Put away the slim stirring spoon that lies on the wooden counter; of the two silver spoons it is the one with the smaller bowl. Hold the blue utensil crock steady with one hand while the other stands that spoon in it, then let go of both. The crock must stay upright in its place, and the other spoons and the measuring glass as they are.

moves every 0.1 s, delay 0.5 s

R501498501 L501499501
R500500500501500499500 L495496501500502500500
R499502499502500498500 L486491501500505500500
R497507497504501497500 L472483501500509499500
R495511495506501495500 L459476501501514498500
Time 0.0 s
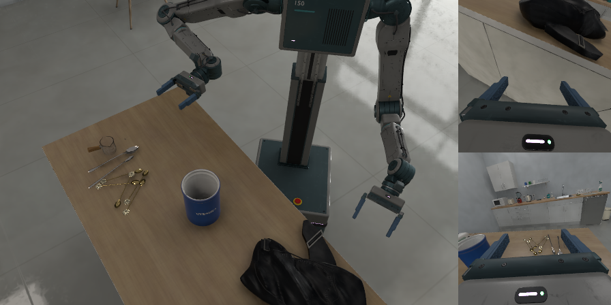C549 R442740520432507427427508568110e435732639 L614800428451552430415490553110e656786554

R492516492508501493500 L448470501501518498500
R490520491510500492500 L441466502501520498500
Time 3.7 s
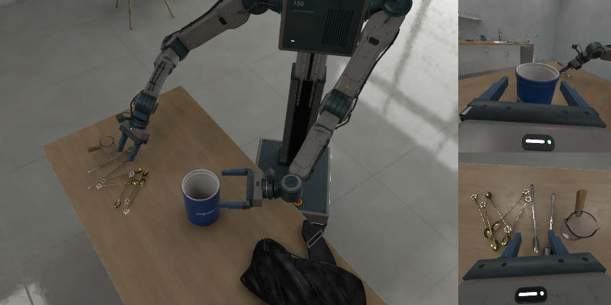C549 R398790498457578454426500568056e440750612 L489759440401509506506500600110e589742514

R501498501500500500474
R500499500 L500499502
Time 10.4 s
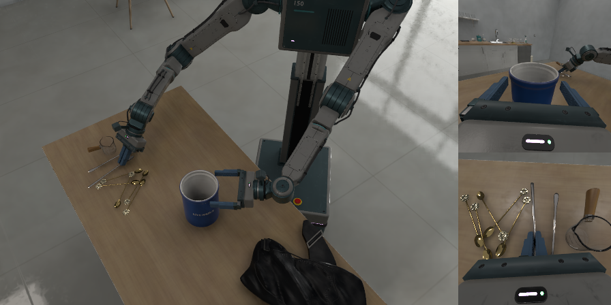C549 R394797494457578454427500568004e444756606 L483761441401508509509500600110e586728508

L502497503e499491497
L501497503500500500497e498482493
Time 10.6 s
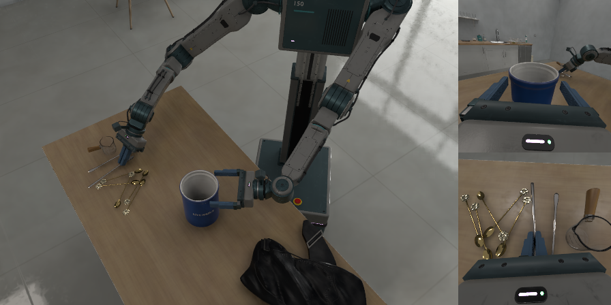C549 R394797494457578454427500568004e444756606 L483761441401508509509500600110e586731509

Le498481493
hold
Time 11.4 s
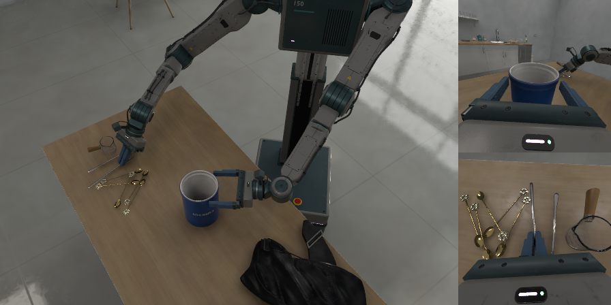C549 R394797494457578454427500568004e444756606 L482761441401508509509500600107e586726507

hold
hold
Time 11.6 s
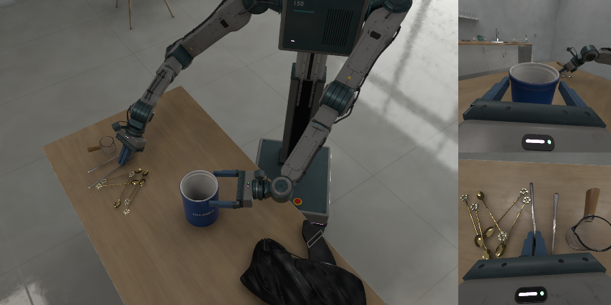C549 R394797494457578454427500568004e444756606 L482761441401508509509500600104e586725507

hold
L503497504
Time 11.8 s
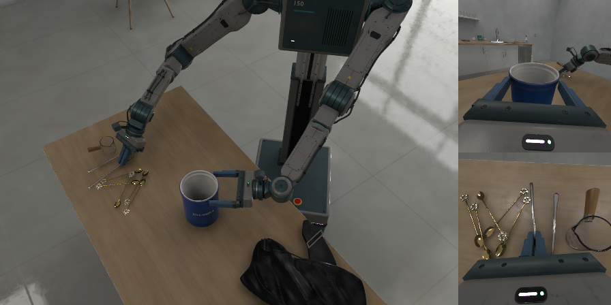C549 R394797494457578454427500568004e444756606 L482761441401509509509500600101e586725507

hold
L503497504500500500497
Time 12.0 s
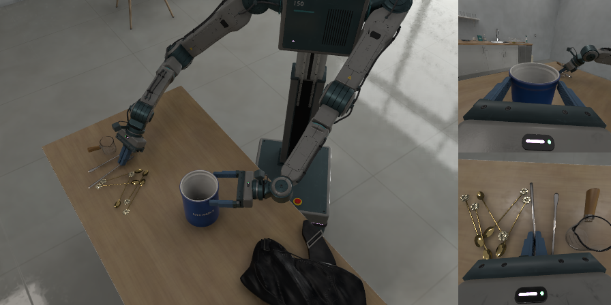C549 R394797494457578454427500568004e444756606 L482761441401509508509500600098e586725507

hold
L503497504499500500496
hold
L502497504500500500497
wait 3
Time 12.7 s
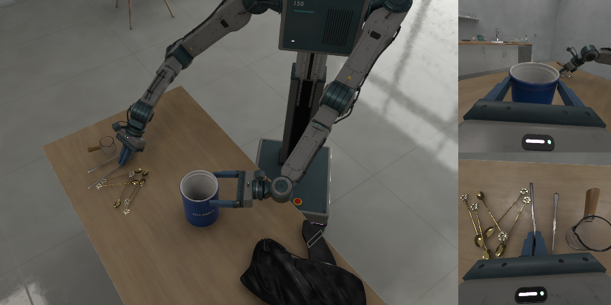C549 R394797494457578454427500568004e444756606 L482761441401509509509500600098e586725507

R502488500 L502497505500500500506
R504477496499499499500 L502497505500500500512
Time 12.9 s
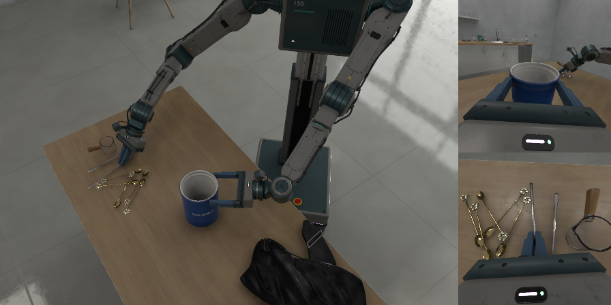C549 R394797494457578454427500568004e444756606 L482762441401509508508500600094e586725507

R512463486496496495500
R521455474493494491500 L502497505500500500518
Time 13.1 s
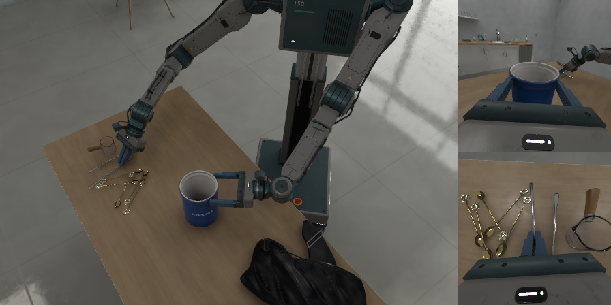C549 R394797494457578454427500568004e444756606 L482761441401509508508500600092e586725507

R531452463492492487500 Le499498498
R539454455492490485500
R546460450492489483500
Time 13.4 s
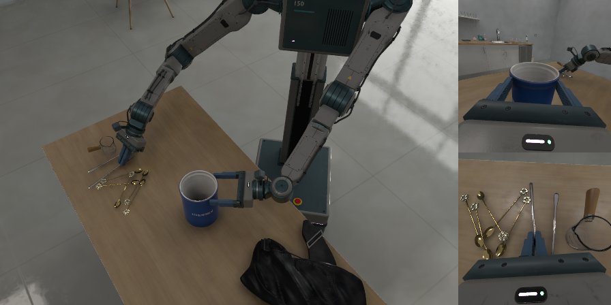C549 R394796494457578455427500568004e444756606 L482761441401509508508500600092e586725507

R551467447492488481500
R554475447493488479500
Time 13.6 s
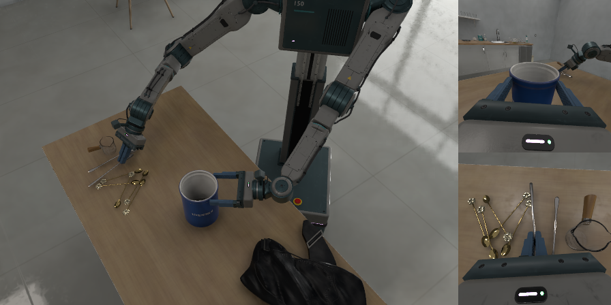C549 R395791492459578453426502567004e443754605 L482762441401509508508500600102e586726507

R556482448494488478500
R557489450496488478500
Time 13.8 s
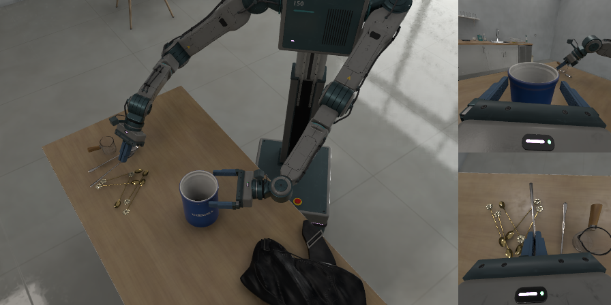C549 R399784487466579448424510564004e442752602 L482761442401509508508500600110e586726507

R558495452497488478500
R558502454498488478500 Le500498498
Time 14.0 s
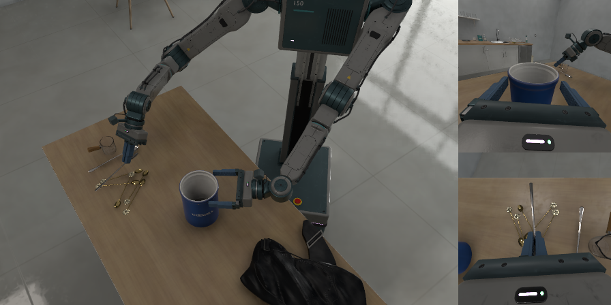C549 R406777479477579443422520559004e443753596 L482761441401509508508500600110e586725507

R557507457499489478500
R551510463500490481500
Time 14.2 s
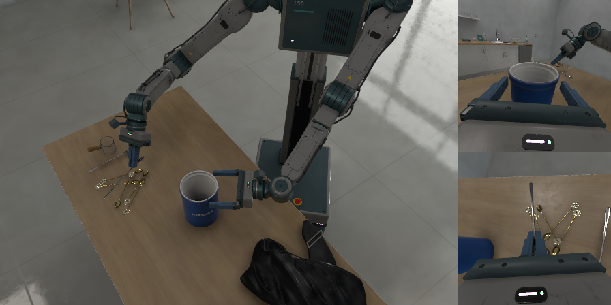C549 R414773470490579439421531553004e445754588 L482761441401509508508500600110e586726507

R544512470500492484500
R534511478500494488500
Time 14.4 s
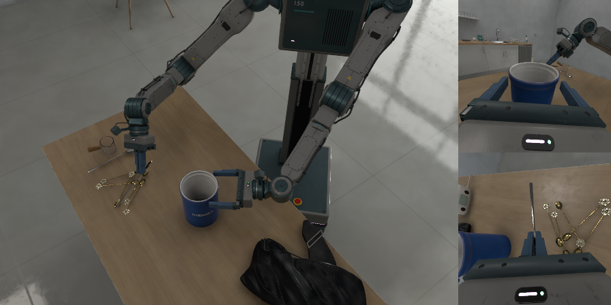C549 R424771462504577437422542547004e449756579 L482761441401509508508500600110e586726507

R525509485501496491500
R518506492501498494500
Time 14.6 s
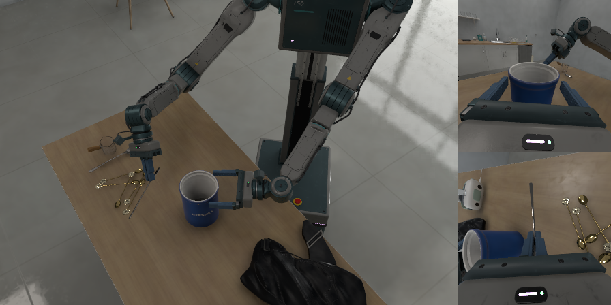C549 R433772454518576437425552541004e454757570 L482762441401509508508500600110e586726507

R514503496501499496500
R512501498500499498500
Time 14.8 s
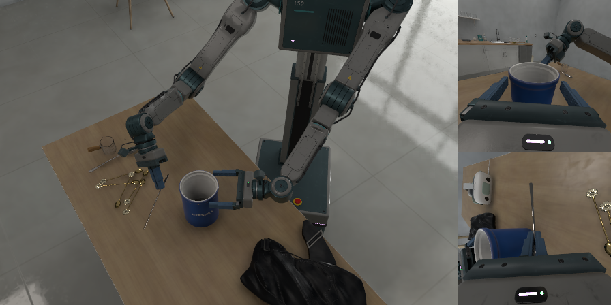C549 R442773447531573439430561537004e459757562 L482761441401509508508500600110e586725507

R511499500
R512498501
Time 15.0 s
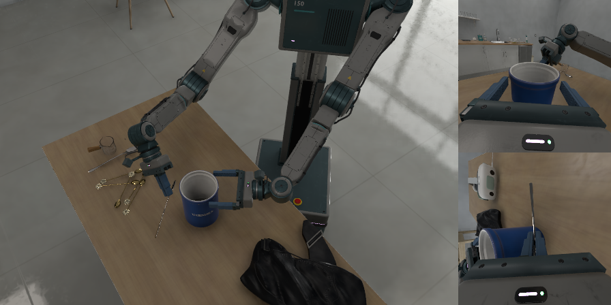C549 R448776443539570440433566534004e463756558 L482762441401509508508500600110e586725507

R512498501
R512498501
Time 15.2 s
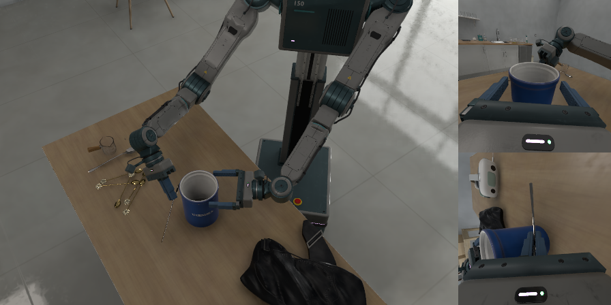C549 R451777441543569441435569534004e464756555 L482762441401509508508500600110e586725507

R512498501
R510498501
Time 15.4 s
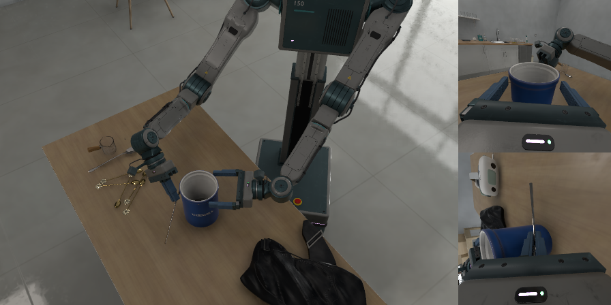C549 R453778440544568442436570534004e465757554 L482761441401509508508500600110e586725507

hold
hold
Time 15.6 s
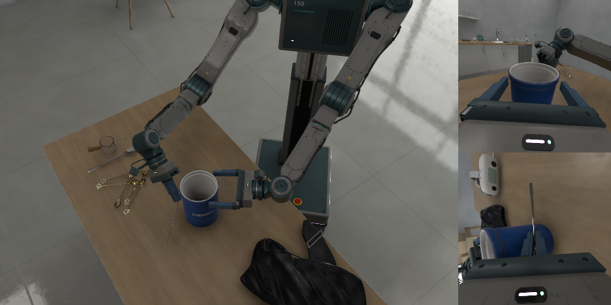C549 R454778440544568442436570533004e466757554 L482761441401509508508500600110e586725507

hold
hold
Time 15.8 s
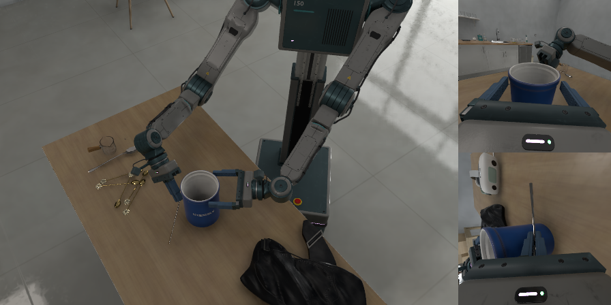C549 R456778440544568442436570533004e467758555 L481762441401509508508500600110e586725507

L503496505500500500497
L503496505500500500496
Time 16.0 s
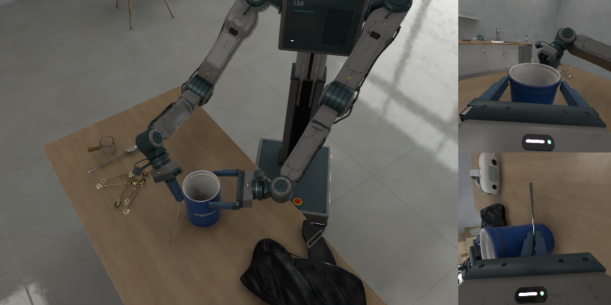C549 R457778441544568442436570533004e467759555 L482762441401509508508500600110e586726507

L503496505500500500508e499497498
Le499494497
L502497504499500500508
hold
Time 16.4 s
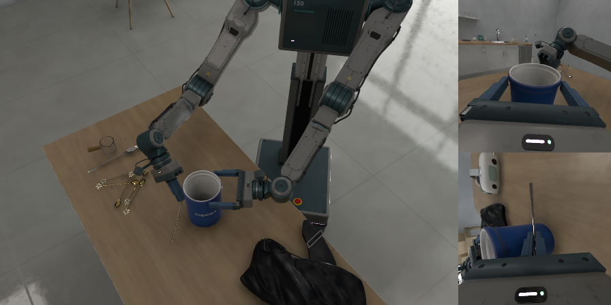C549 R457778441544568442436569533004e467759555 L482762441401509508508500600110e586726507

hold
hold
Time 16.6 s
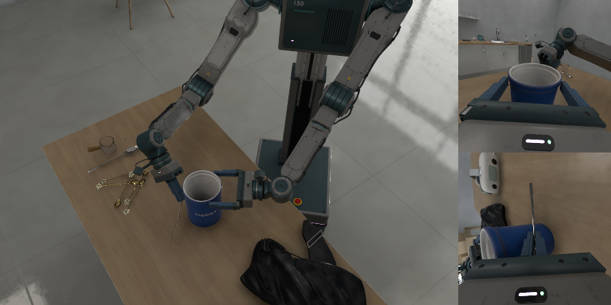C549 R457778441544568442436569533004e467759555 L482762441401509508508500600110e586727508

hold
hold
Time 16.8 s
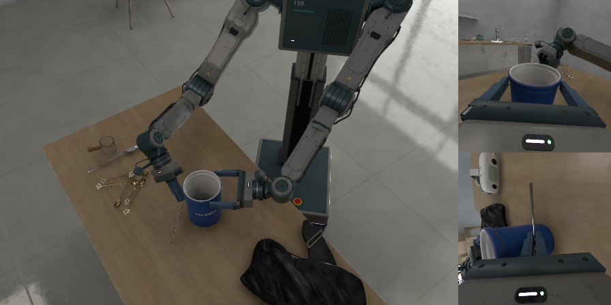C549 R457778440544568442436569533004e467758555 L482762441401509509509500600108e586726507

hold
R495494501
